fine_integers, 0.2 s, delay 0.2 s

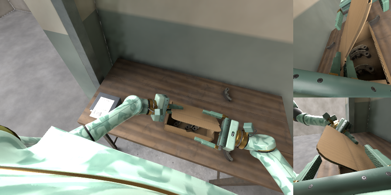R 364 -120 144, 11 99 -12, 98 -10 15, 110. L 419 -21 120, 37 -88 -30, -63 0 -78, 9. Base. Head 19 57. Camera 90 22 684, 51 17 -84, 32 -95 0
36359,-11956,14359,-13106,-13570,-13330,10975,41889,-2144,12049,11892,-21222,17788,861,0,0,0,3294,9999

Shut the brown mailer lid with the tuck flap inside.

37532,-12613,21223,-15652,-15468,-11859,11000,41873,-2061,11987,11945,-21032,17865,589,1,4,1,3296,9998
